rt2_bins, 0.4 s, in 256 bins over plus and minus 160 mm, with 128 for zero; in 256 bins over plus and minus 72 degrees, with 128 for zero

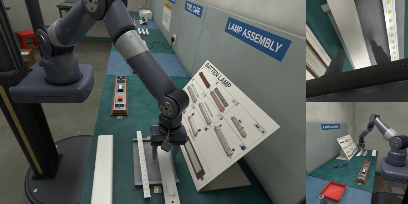R 479 -395 30, 1 0 -100, -100 1 -1, 60. Base. Camera 348 -779 527, 15 81 -57, 99 -12 9

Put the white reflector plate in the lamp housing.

0 128 128 126 128 128 128 116 128 128 128
